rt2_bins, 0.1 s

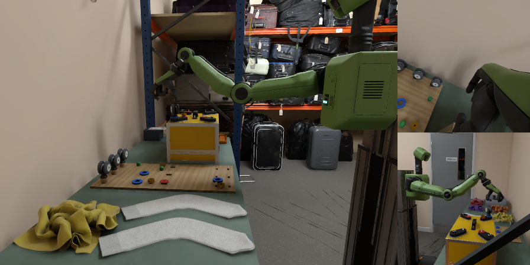R 748 -226 305, 1 3 -100, 98 -18 0, 27, tips 16 18 107, 16 76 108, 6 44 74, -10 40 66. Base. Camera 514 869 391, 7 -98 -20, -100 -7 0

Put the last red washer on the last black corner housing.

0 127 147 127 127 130 139 182 128 128 128 128 128 128 128 128 128 128 128 128 128 128 128
